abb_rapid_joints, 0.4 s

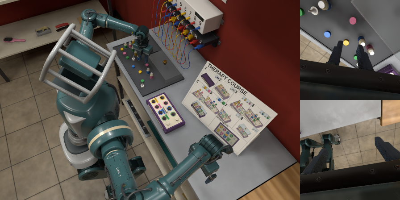R joints 18 118 -8 109 119 -92 13, 321 -452 1048, 0 0 -100, 0 -100 0, 110. L joints 112 61 -114 109 -81 83 -104, 431 297 906, 0 0 -100, 53 -85 0, 33. Torso joints 319. Base. Camera 20 -622 1937, 25 50 -83, 89 -45 0
T_ROB_R: MoveAbsJ [17.9,117.6,-7.6,109.0,118.7,-92.3,13.4], vmax, fine, tool0;
T_ROB_R: g_MoveTo 110.0;
T_ROB_L: MoveAbsJ [111.9,61.5,-113.6,108.6,-81.2,82.8,-103.6], vmax, fine, tool0;
T_ROB_L: g_MoveTo 32.9;
Set_torso [319.2];
Set_base [0.0,0.0,0.0];

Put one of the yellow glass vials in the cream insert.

T_ROB_R: MoveAbsJ [17.9,117.6,-7.5,109.0,118.7,-92.2,13.4], vmax, fine, tool0;
T_ROB_L: MoveAbsJ [109.6,70.8,-112.9,99.4,-84.5,84.8,-138.4], vmax, fine, tool0;
Set_base [-0.1,0.1,0.0];
